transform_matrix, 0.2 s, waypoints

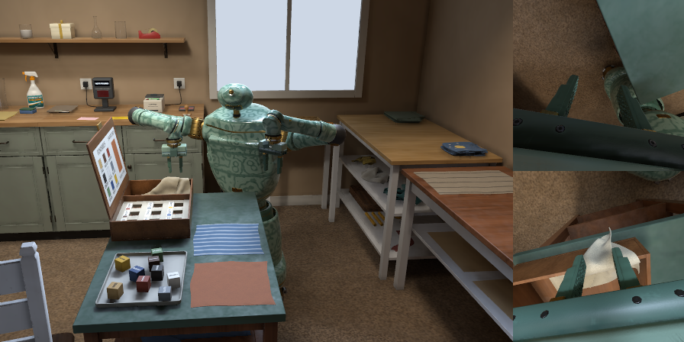R 443 -180 118, 0 1 -100, -50 87 1, 38. L 433 305 191, -1 0 -100, -17 -98 0, 56. Base. Camera 2140 1004 834, -86 -39 -33, -42 91 1
right matrix: -0.869 -0.495 -0.003 0.443 -0.495 0.869 0.007 -0.180 -0.001 0.007 -1.000 0.118; gripper: 0.038
left matrix: 0.985 -0.174 -0.007 0.433 -0.174 -0.985 -0.002 0.305 -0.006 0.003 -1.000 0.191; gripper: 0.056
base: 0.000 0.000 0.000

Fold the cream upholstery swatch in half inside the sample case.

right matrix: -0.868 -0.496 -0.002 0.445 -0.496 0.868 0.006 -0.182 -0.002 0.006 -1.000 0.130
